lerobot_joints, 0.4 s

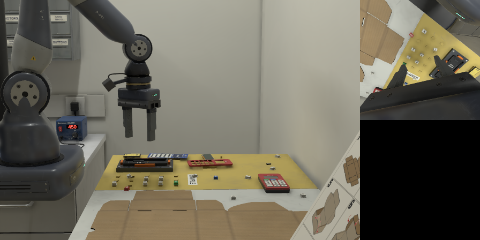R joints -11 14 121 -1 45 -37, 331 53 131, 1 -1 -100, -76 65 -1, 71. Torso joints 517. Base. Camera 434 -1257 393, 0 99 -17, 100 0 -1
{"j1.pos": -11.5, "j2.pos": 13.7, "j3.pos": 121.1, "j4.pos": -0.8, "j5.pos": 44.7, "j6.pos": -37.5, "grip.pos": 65, "t1.pos": 516.8, "forward.pos": 0.0, "left.pos": 0.0, "turn_left.pos": 0.0}

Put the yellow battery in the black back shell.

{"j1.pos": -33.8, "j2.pos": 22.4, "j3.pos": 117.7, "j4.pos": -0.5, "j5.pos": 39.3, "j6.pos": -32.1, "grip.pos": 65, "t1.pos": 516.8, "forward.pos": -0.2, "left.pos": -0.1, "turn_left.pos": 0.0}
